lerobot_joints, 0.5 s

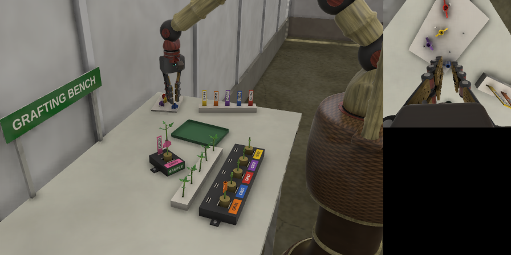R joints -15 43 21 63 0 53 37, 739 186 56, 0 0 -100, -39 -92 0, 18. Torso joints 247. Base. Camera -208 1210 669, 56 -68 -48, -77 -63 -1
{"j1.pos": -14.6, "j2.pos": 42.9, "j3.pos": 20.8, "j4.pos": 63.5, "j5.pos": 0.1, "j6.pos": 52.6, "j7.pos": 37.5, "grip.pos": 14, "t1.pos": 247.4, "forward.pos": 0.0, "left.pos": 0.0, "turn_left.pos": 0.0}

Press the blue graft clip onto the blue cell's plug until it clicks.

{"j1.pos": -14.3, "j2.pos": 43.8, "j3.pos": 21.1, "j4.pos": 63.1, "j5.pos": 0.1, "j6.pos": 51.6, "j7.pos": 38.6, "grip.pos": 14, "t1.pos": 247.4, "forward.pos": 0.0, "left.pos": 0.0, "turn_left.pos": 0.0}
